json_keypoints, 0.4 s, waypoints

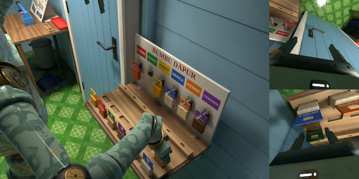R 438 -462 83, 31 0 -95, 1 100 0, 71. L 522 164 445, 18 14 -97, -16 98 11, 110. Base. Camera 98 -777 780, 44 63 -64, 82 -57 0
{"right": {"points": [401.1, -462.3, 197.4, 437.8, -507.9, 83.1, 438.5, -416.6, 83.4]}, "left": {"points": [500.1, 146.9, 561.8, 511.4, 227.5, 452.3, 532.2, 100.0, 437.7]}, "base": [0.0, 0.0, 0.000]}

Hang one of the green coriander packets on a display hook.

{"right": {"points": [400.8, -461.2, 168.7, 437.1, -507.1, 54.5, 438.5, -415.9, 54.7]}, "left": {"points": [500.2, 146.9, 561.8, 511.4, 227.6, 452.3, 532.3, 100.1, 437.7]}, "base": [0.2, 0.0, 0.000]}
